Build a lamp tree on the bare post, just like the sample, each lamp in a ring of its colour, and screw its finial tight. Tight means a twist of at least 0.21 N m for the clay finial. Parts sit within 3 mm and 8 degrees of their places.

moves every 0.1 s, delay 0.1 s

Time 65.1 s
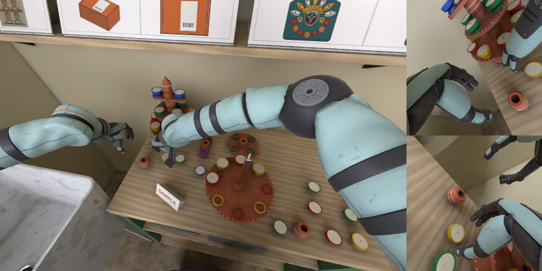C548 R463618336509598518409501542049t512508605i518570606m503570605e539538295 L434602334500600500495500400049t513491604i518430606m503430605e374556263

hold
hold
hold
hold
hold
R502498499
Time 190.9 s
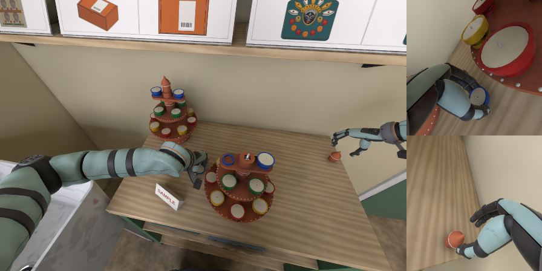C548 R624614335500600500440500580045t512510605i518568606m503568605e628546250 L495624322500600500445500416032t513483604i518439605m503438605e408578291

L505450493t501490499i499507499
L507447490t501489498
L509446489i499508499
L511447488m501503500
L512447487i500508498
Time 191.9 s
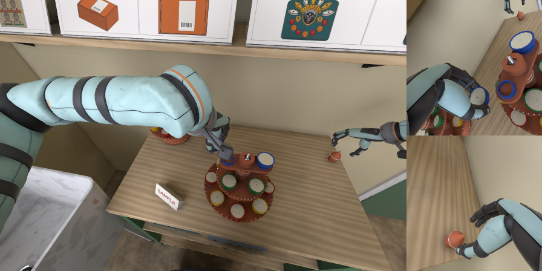C548 R624614335500600500440500580045t512510605i518568606m503568605e628546250 L508573309500600500445500416032t513483604i518439605m504438605e422540302

L511498486
L504501493
hold
L499500499
hold
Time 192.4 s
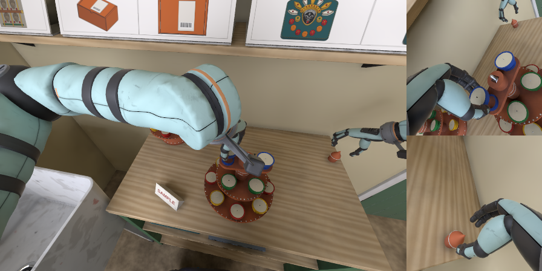C548 R624614335500600500440500580045t512510605i518568606m503568605e628546250 L514572303500600500445500416032t513483604i518439605m504438605e428535303

hold
hold
L499502498
L500506497
L500507497
L499505498
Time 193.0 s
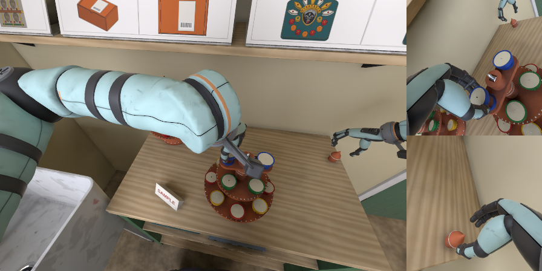C548 R624614335500600500440500580045t512510605i518568606m503568605e628546250 L514573303500600500445500416032t513483604i518439605m504438605e429537303

L499504499
L499503499
hold
hold
hold
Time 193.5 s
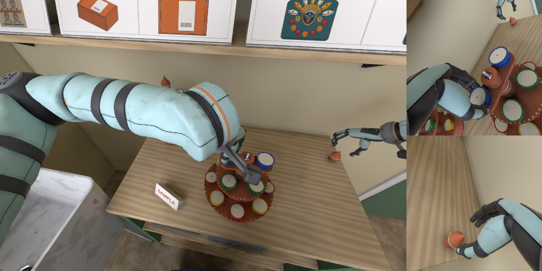C548 R624614335500600500440500580045t512510605i518568606m503568605e628546250 L514576302500600500445500416032t513483604i518439605m504438605e429538303

Lt501494499i500504499m500502499
Lt501500500i500501500m500501500
Lt500501500i500499500m500499500
Lt500501500i500498500m500498500
L499499499t500502500i500498500m500497500
Lt500503500i500497500m500497500
Lt500506500i500493500m500494500
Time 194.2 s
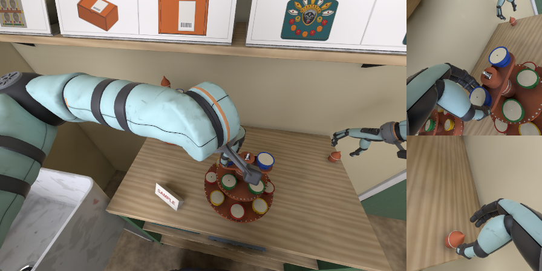C548 R624614335500600500440500580045t512510605i518568606m503568605e628546250 L514576302500600500445500416037t513486604i518437605m504435605e429538303

hold
hold
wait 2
Lt500501500
L497494500500501500500
L496487502500502500500e496500499
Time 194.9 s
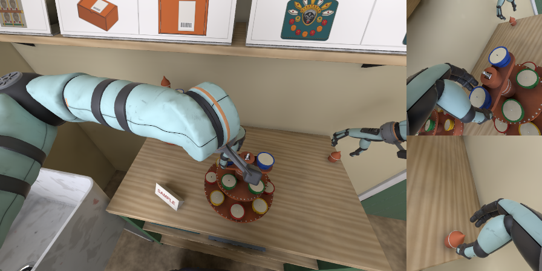C548 R624614335500600500440500580045t512510605i518568606m503568605e628546250 L514576302500600500445500416048t513491604i518430605m504430605e429538303

L492484506500504500500e490504499
L485488511500506500500e481508497
L476496519500510500500e470520495
L467506527500514500500
L464519530500515500500
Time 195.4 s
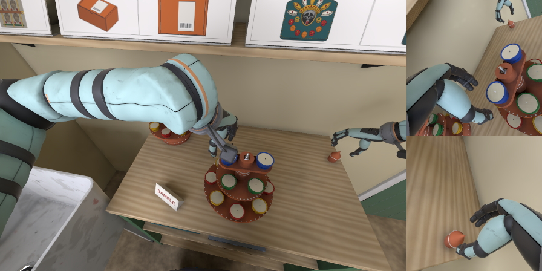C548 R624614336500600500440500580045t512510605i518568606m503568605e628546250 L507571308500600500436500423049t513492604i518430605m504430605e420542302

L468528528500514500500
L476530520500511500500
L485526512501507500500
L491517506501504500500
L496506502
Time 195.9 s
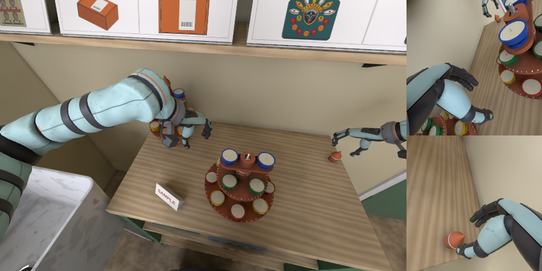C548 R624614335500600500440500580045t512510605i518568606m503568605e628546250 L494584321500600499421500438049t513492604i518430605m504430605e404561294

hold
hold
R499519499
R499538499t500505500i500497500m500499500e497531507
R500533499t500502500i500498500e497530505
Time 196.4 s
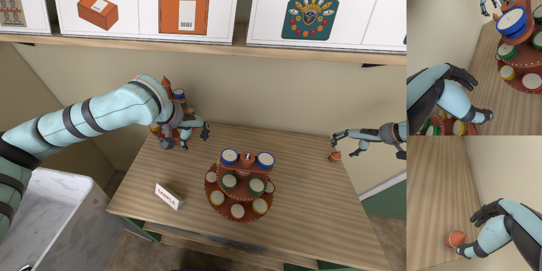C548 R624618335500600500440500580045t512510605i518568606m503568605e628548251 L493587322500600500420500440049t513492604i518430605m504430605e404562294

R500518498t500504500i500497500m500498500e498518503
R499506498500501499500t500499500i500500499m500499500e499509502
Ri500501500
Ri500501500
R499498499
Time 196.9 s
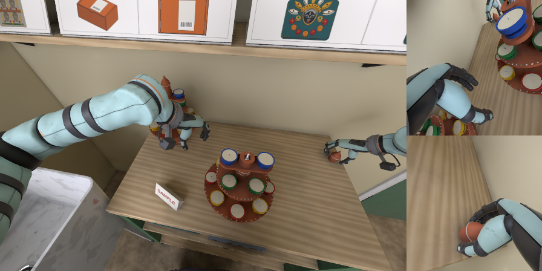C548 R624628335500600500441500580041t513513605i518566605m503567605e627557251 L492587322500600500420500440049t513492604i518430605m504430605e403562294

Rt500503500i500497500m500498500
Rt500509500i500492500m500492500
Rt500512500i500488500m500488500
Rt500506500i500494500m500494500
Rt501506499i500496499
Rt501511497i500494498m500498499
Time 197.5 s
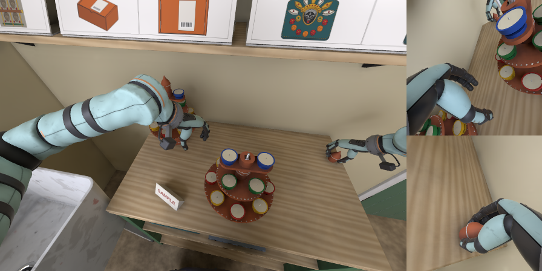C548 R624628335500600500441500581023t513521605i518557606m503557605e627557251 L492587322500600500420500440049t513492604i518430605m504430605e403562294

Rt501514496i500491498m500496499
Rt501512497
R498497499500499500500t501512497i499491498m501494499
R495490497500498500500i499490497m501494498
R490481494500496500500t501514496i499490497
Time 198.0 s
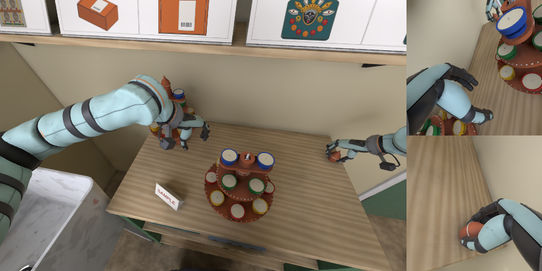C548 R624628335500600500440500580020t513524604i518556605m503557605e627557251 L492587322500600500420500440049t513492604i518430605m504430605e403562294

R480474489500494500500m500494498
R471469484500492500500t501515495i499490497
R465467480500490500500
R462467479500490501500
R461467478500490501500
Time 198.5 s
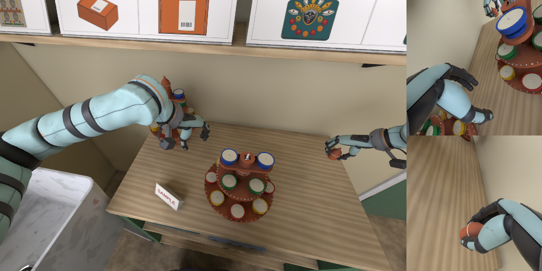C548 R612615329501600500431500572019t512524604i517555605m503557605e630547244 L492587322500600500420500440049t513492604i518430605m504430605e403562294

R461467478499490501500
R461468478499490501500
R461468478500490501500
R460469478500490500500
R459469480499489500500
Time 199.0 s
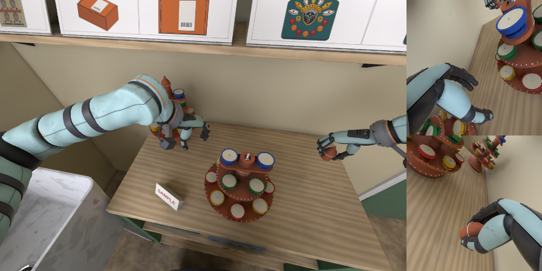C548 R593600318500600501420500560019t512524604i517555605m503557605e631536237 L493587322500600500420500440049t513492604i518430605m504430605e404562294

R458468484499488501500
R457468487499487501500e496496514
R456468490499486501500
R455468493500486501500
R454470494500485501500
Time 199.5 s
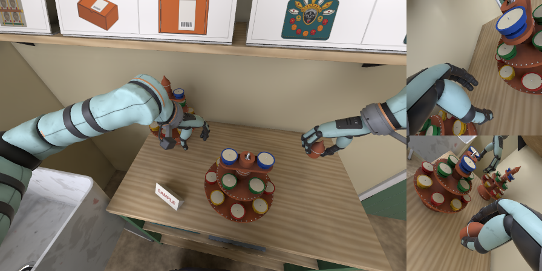C548 R569581309501600500408500538019t512524604i517555605m503557605e629533241 L493587322500600500420500440049t513492604i518430605m504430605e404562294

R453472494500485500500
R452477492500485500500
R450481489500485501500
R450484487500485501500
R452487487500486501500e475498536
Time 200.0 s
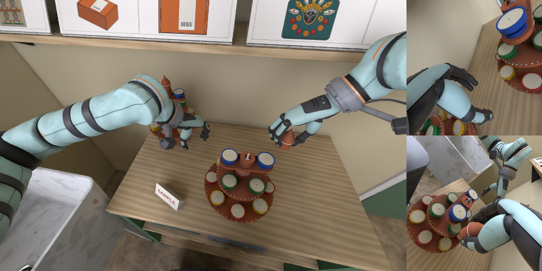C548 R543568305500600500401500511019t512524604i517555605m503557605e622534260 L493587322500600500420500440049t513492604i518430605m504430605e404562294

R461492489500488500500
R472496491500490500500
R484499494500493501500
R495501498500496501500
hold
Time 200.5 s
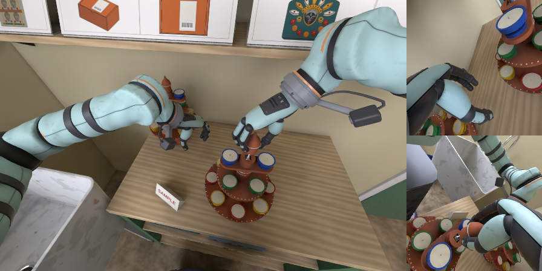C548 R524565301501600500401501490019t512524604i517555605m503557605e611534274 L493587322500600500420500440049t513492604i518430605m504430605e404562294

R500499499
hold
hold
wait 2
R501499499
hold
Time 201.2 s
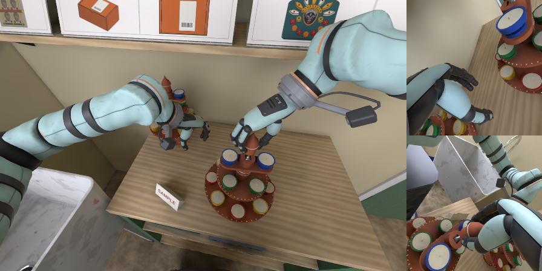C548 R524566301500600500401500488019t512524604i517555605m503557605e611534274 L493587322500600500420500440049t513492604i518430605m504430605e404562294

hold
hold
R501502498t502514496m500493497
R501505497
R501505498
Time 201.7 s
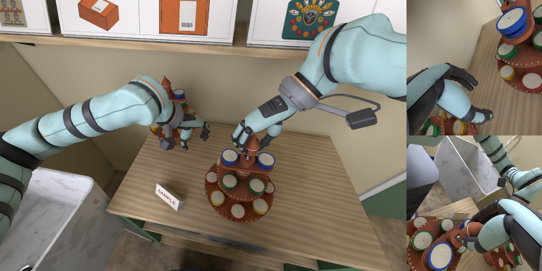C548 R525567300500600500401500488019t513524604i517555605m503556605e611535274 L493587322500600500420500440049t513492604i518430605m504430605e404562294

R500504498
R499503498
R500502499
hold
R500499499
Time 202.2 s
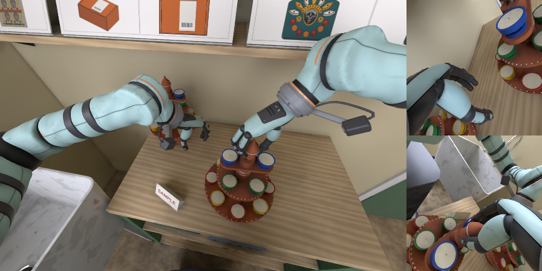C548 R525569300500600500401500488019t513524604i517555605m503556605e612536274 L493587322500600500420500440049t513492604i518430605m504430605e404562294

hold
hold
R500501499t500515496m501494498
R500504499
R500504499
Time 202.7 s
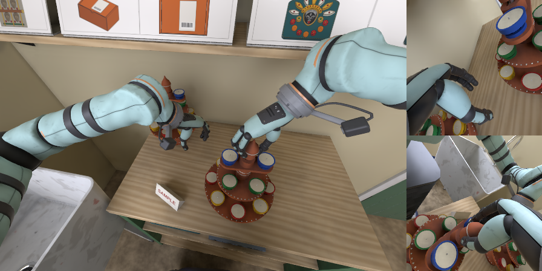C548 R525570300500600500401500488019t513524604i517555605m503556605e612536274 L493587322500600500420500440049t513492604i518430605m504430605e404562294

R500502499500501500500
R500500498500508500500
R500500499500517500500
R499500499500532500500
R499500499500545500500
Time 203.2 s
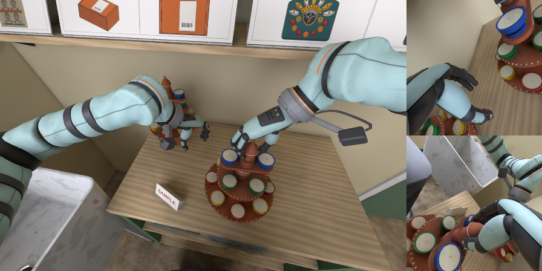C548 R524571300500600500400500507019t511524604i517555605m503556605e613536272 L493587322500600500420500440049t513492604i518430605m504430605e404562294

R499500499500550500500
R499500499500551500500 L500499499
R499500499500552500500
R499500499501552500500t504515496
R499500500501552500500
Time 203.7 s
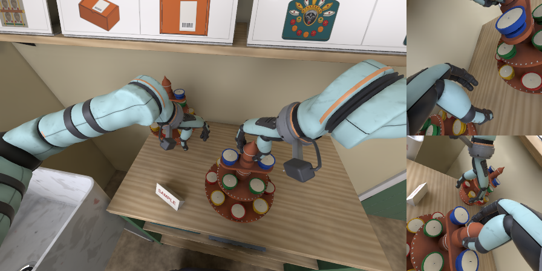C548 R524571301500600499448501585019t511524604i518555605m503557605e611523270 L493587322500600500420500440049t513492604i518430605m504430605e404562294

R499500500501552500500
R500500499500551499500
R500500499500548499500
R500500499501531499500
hold
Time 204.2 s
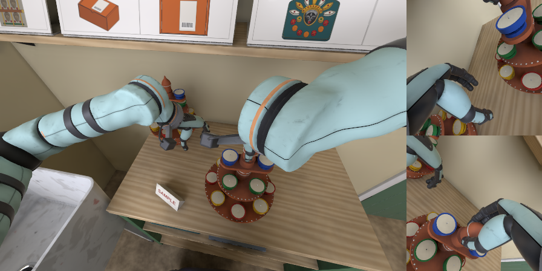C548 R523571301500600499530501595019t512524604i518555605m503557605e587502276 L493587322500600500420500440049t513492604i518430605m504430605e404562294

hold
hold
R501500498500507500500t502511497i500493498m500495498
R500500498500513500500t500504499i500497499m500498499
R500500498500512500500t499500500i500501500m500501500
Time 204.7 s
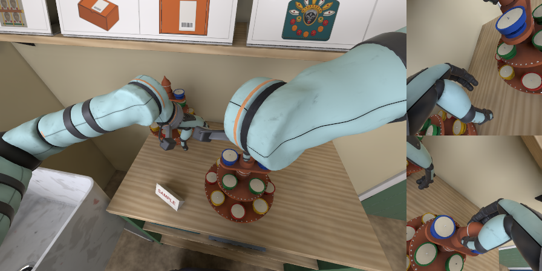C548 R523571301500600500545500589019t512524604i518555605m503557605e582499276 L493587322500600500420500440049t513492604i518430605m504430605e404562294

Rt500499500m500501500
R501499498500484500500t500498500i500502500m500501500
R500499497499462500500t500497500i500502500m500502500
R501499497500453501500t500496500i500504500m500504500
R502499498500452501500i499503500
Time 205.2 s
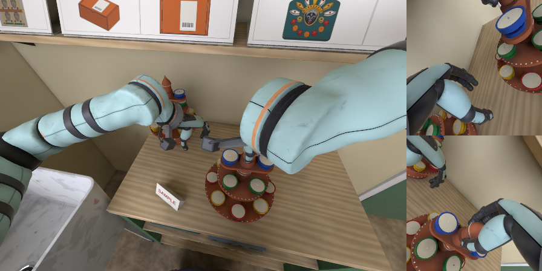C548 R523571301501600499517501599026t512522604i518559605m503561605e587503276 L493587322500600500420500440049t513492604i518430605m504430605e404562294

R501498498500452500500t500497500
R500498499500451500500t501497500m500499500
R501498499500451501500
R501498499500451501500i501500500
R501499500499452501500
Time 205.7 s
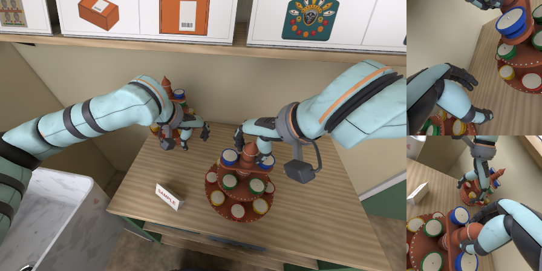C548 R524571300502600500431501573031t512517604i517561605m503562605e611523270 L493587322500600500420500440049t513492604i518430605m504430605e404562294

R501499500499452501500m501500500
R500498500499451501500
R499498501499451501500
R499498501499452501500
R500498500499455500500
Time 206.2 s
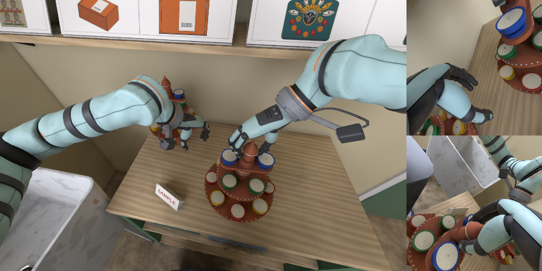C548 R524571301500600501401500489032t512517604i518561605m504562605e612535273 L493587322500600500420500440049t513492604i518430605m504430605e404562294

R499498499499471500500
hold
hold
hold
Rt500503500i500498500m500498500
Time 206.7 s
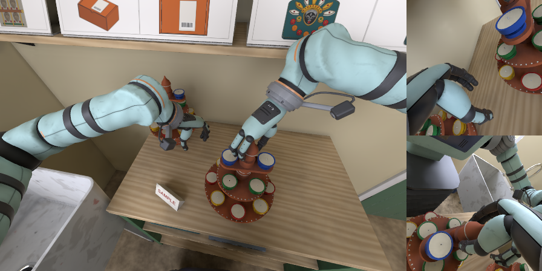C548 R524571301500600500410500456032t512517604i518561605m504562605e607539279 L493587322500600500420500440049t513492604i518430605m504430605e404562294

Rt500505500i500496500m500496500
Ri500496500
Rt500504500i500496500m500496500
Rt500499500i500496500m500496500
Ri499500500m500496500
Rt500504499i500499499m500501500
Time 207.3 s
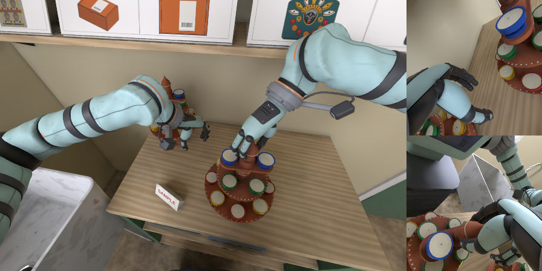C548 R524571301500600500410500456024t512520605i518556605m504556605e606539280 L493587322500600500420500440049t513492604i518430605m504430605e404562294

Rt501510498i500496499m500501500
Rt501513497i500493498m500499499
Rt501513497i499492498
Rm500497499
R499498498500504500500
R499498498500512500500i500492498
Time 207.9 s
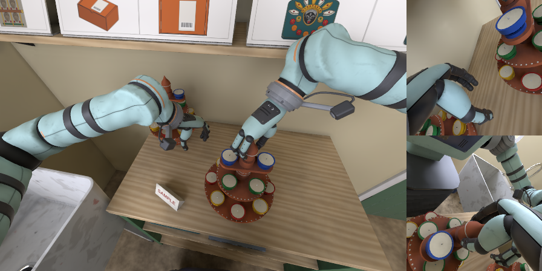C548 R524571301500600500410500456021t512522604i517556605m504555605e606539279 L493587322500600500420500440049t513492604i518430605m504430605e404562294

R500498499500528500500t502510498i500493499m500499500
R500498499500544500500t503509498i500494499
R500499498501550500500
R500499499501551500500i499493498m500498499
R499499499500551500500t503511498i499492498
